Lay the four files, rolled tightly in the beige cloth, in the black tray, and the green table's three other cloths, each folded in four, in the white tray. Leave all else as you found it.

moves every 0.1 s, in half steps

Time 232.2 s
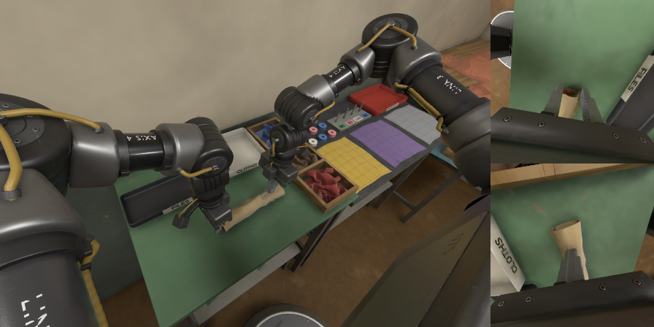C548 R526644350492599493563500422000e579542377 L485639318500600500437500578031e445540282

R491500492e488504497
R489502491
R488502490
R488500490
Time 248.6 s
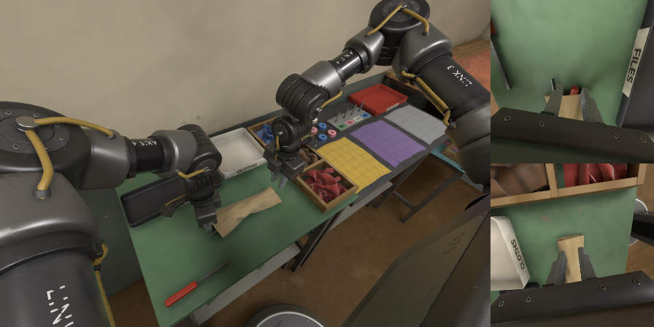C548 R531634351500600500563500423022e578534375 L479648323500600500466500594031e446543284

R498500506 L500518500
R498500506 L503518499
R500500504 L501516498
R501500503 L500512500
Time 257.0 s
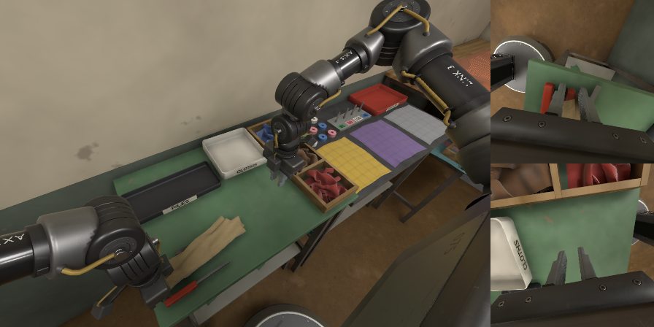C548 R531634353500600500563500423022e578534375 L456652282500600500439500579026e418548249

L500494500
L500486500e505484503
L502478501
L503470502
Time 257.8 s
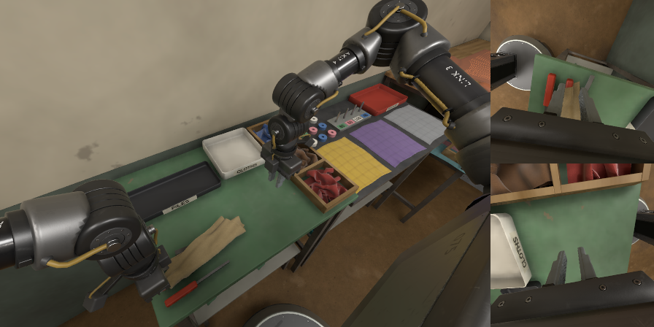C548 R528634351500600500563500423022e577535375 L456643283500600500439500579026e419540248

R429504466500496500500e428500471 L489478529
R408504458500496500500e412504460 L486478536
R400504453500496500500 L486480536
R404502453500496500500 L487484535500500500497
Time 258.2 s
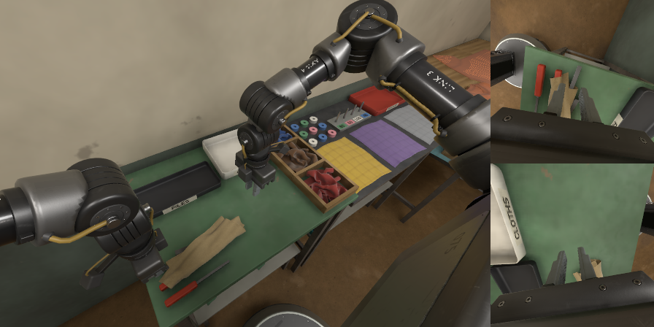C548 R509635343501600500566499425022e559535367 L453638291500600500439500579026e420537250

R425502462500496500500 L491488530
R448502474 L494490520
R473502487501498503500 L498494511
hold
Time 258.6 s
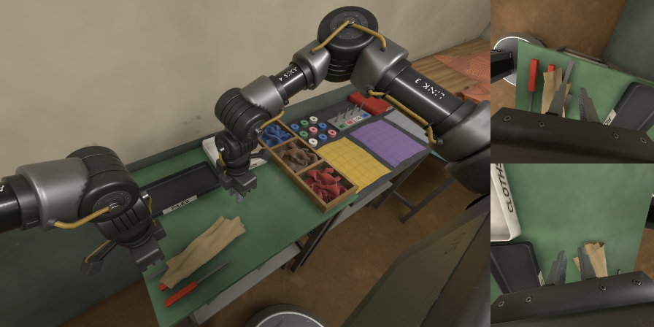C548 R499636338500600500567500426022e549537360 L452637294500600500439500579023e422536252

hold
hold
hold
hold
R504506486500502500493 L494506491500504500500
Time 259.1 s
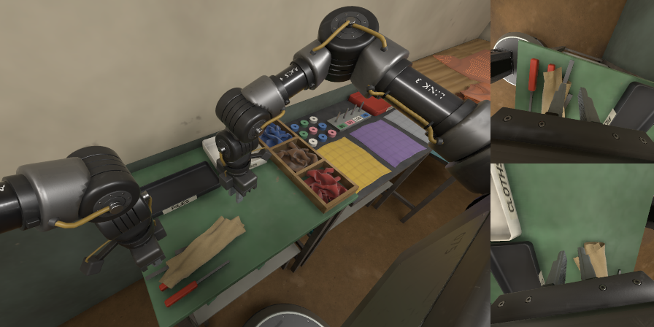C548 R499636338500600500567500426022e549537360 L452637294500600500439500579023e422536252

R510514473500502500487 L488512485500508500500
R515524458500504500500 L482520476500512500500
R515530450500506500482e481518488 L479526473500514500500
R513532454 L481530474500514500500
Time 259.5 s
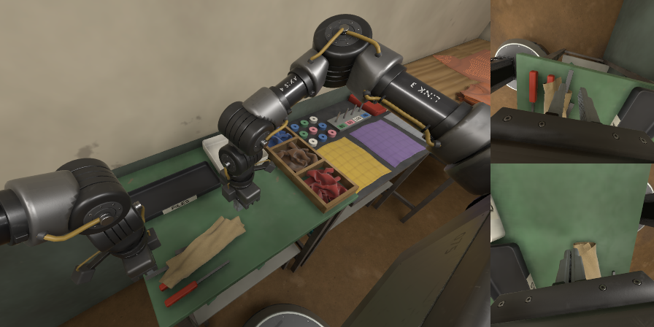C548 R502640330500600500565500424000e546541359 L449641290500600500445500584023e419539248

R510530466498504499500 L487528480500510500500
R506528483 L493526488
R503524495 L499524497
R500522500 L502524501e496528502
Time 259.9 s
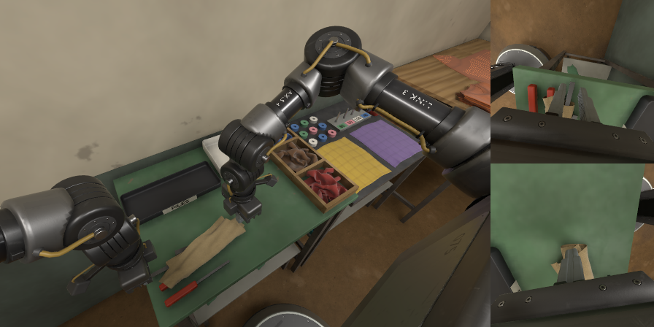C548 R503646325500600499563499423000e544545358 L447646287500600500449500586023e417543246

R500520500 L502522501e498530503
R498520499 L500520500e497526501
R498516499 L500518500e499518502
R500512500 L500514500
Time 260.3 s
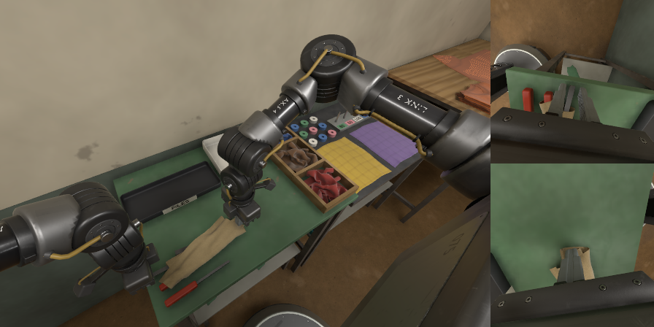C548 R502650325500600499563499423000e543549358 L447651287500600500449500586023e417548247

R502508501 L500508500
L502504501
hold
hold
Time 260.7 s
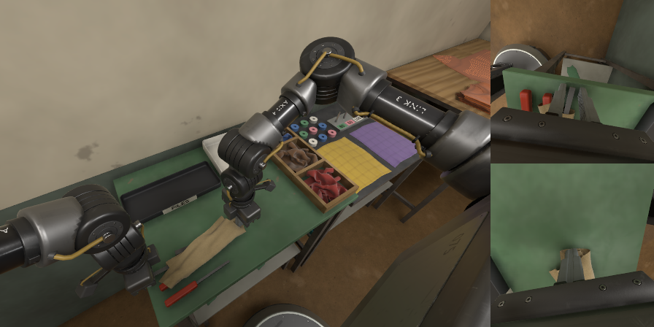C548 R503651326500600499563499423000e543549358 L447652288500600500449500586023e417549247

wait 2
R500502500
hold
R501504498503500499500
R501504498
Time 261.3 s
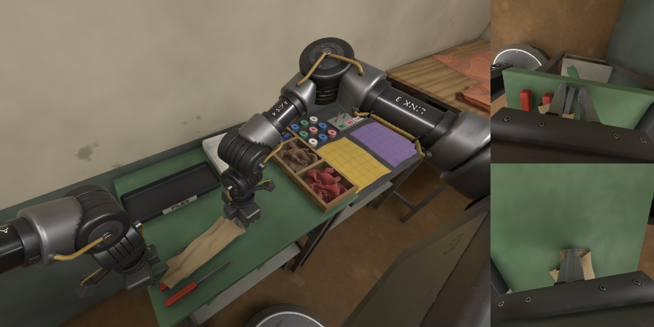C548 R503652326500600499563499423000e543550358 L447652288500600500449500586023e417549247

R501506498
R500506500
hold
R500500500
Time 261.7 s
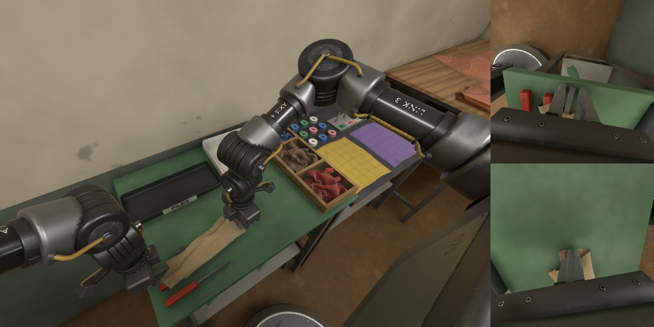C548 R503652325500600501563500423000e542550357 L447652288500600500449500586023e417549247

hold
hold
hold
hold
hold
L500500500500500500495
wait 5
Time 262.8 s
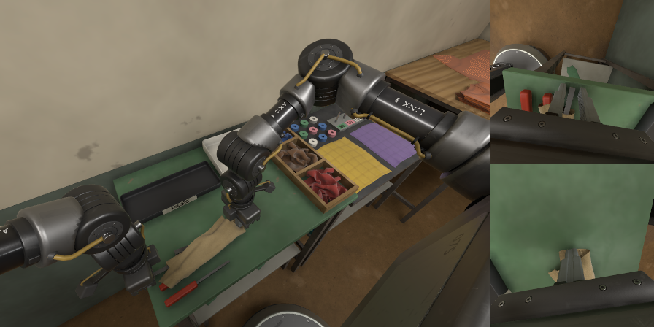C548 R503652325500600500563500423000e542550357 L447652288500600500449500586023e417549247

hold
hold
L500500500500500500494
hold
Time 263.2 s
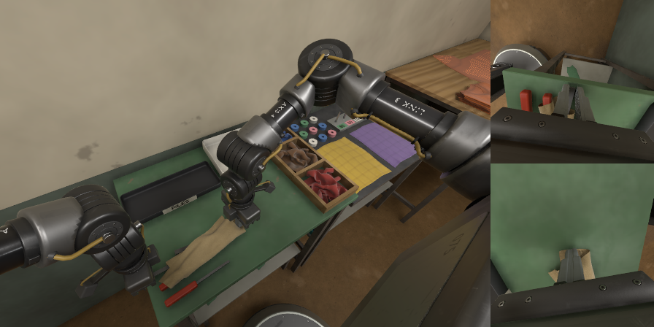C548 R503652325500600500563500423000e542550357 L447652288500600500449500586012e417549247

L500500500500500500496
hold
L500500500500500500495
L500500500500500500495
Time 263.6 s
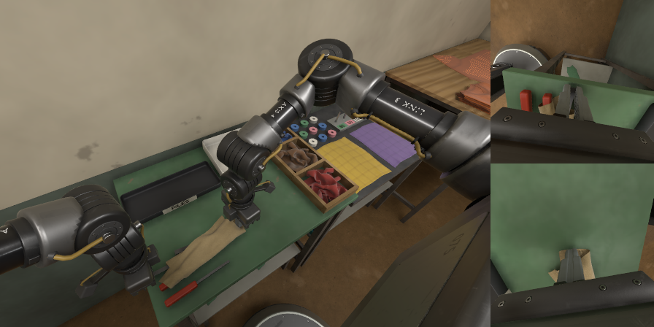C548 R503652325500600500563500423000e542550357 L447652288500600500449500586009e417549247

L500500500500500500495
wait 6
L498498499
L493498496
L488498492
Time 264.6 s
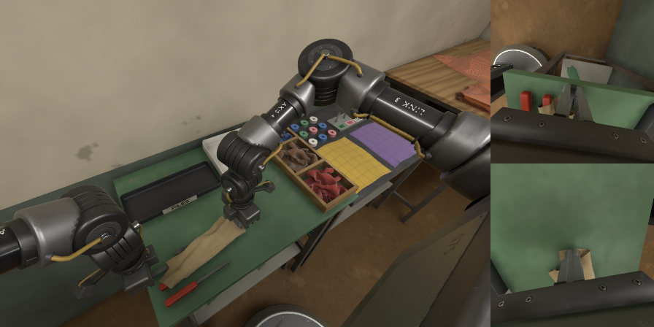C548 R503652325500600500563500423000e542550357 L447652287500600500449500586009e416549246

L485498490
L481498488
L480498487
L478500486
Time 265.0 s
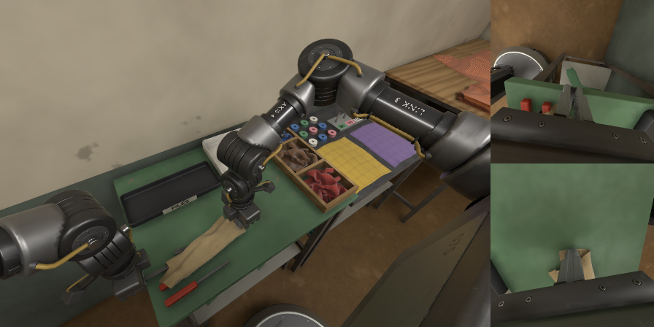C548 R503652325500600500563500423000e542550357 L442652284500600500449500586009e415549242

L474500486
L467500481
L462498478
L461498475e485508453
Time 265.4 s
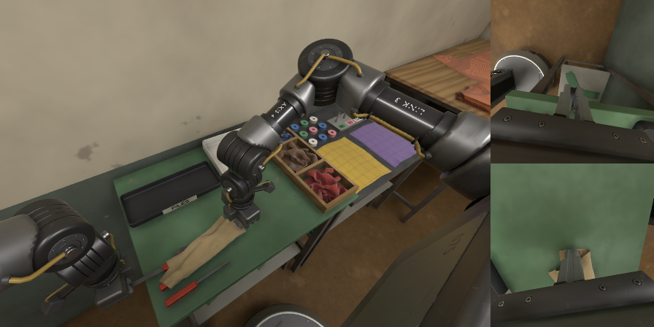C548 R503652325500600500563500423000e542550357 L435652280500600500449500586009e413549236

L461498475e487514454
L463500476
L470500483
L477500488
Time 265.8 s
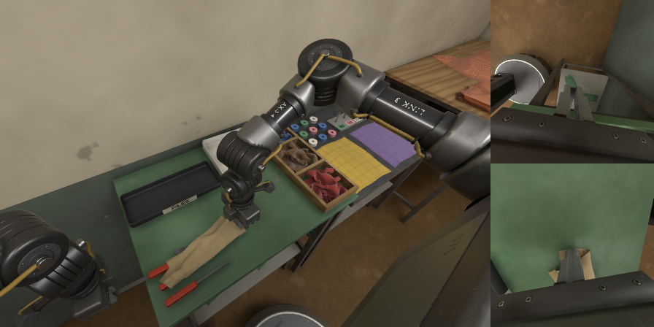C548 R503652325500600501563500423000e542550357 L428652276500600500449500586009e410551228

R502500501 L487500494
L495500497
hold
hold
hold
